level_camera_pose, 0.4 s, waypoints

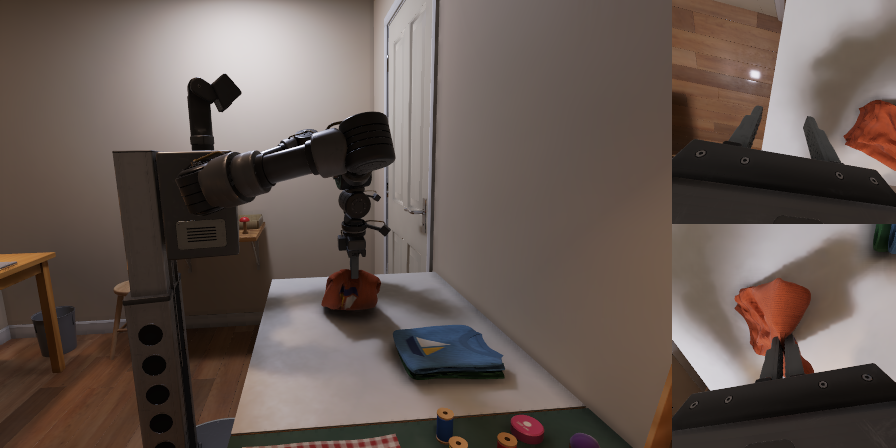R 45 331 1015, -1 99 14, 9 14 -99, 5. L 69 291 1377, 0 100 0, 6 0 -100, 58. Base. Camera 468, 0 18 98, 100 2 0
R511583504499599514509514401005 L517573594500600500506500400058 B500500500

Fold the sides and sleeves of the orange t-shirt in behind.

R511582504499599514510514401005
